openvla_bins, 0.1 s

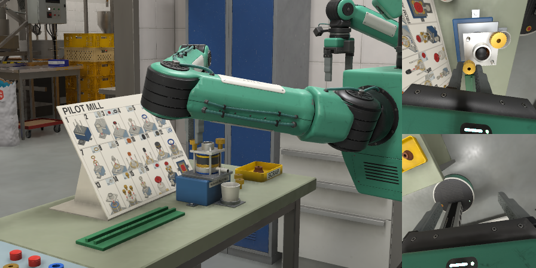R 439 -184 1856, 1 99 17, 69 -13 71, 110. L -18 11 1525, 0 99 17, 69 12 -72, 24. Camera 440, 0 -99 -17

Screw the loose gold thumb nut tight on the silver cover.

128 128 128 128 128 128 255 128 128 127 128 170 136 1
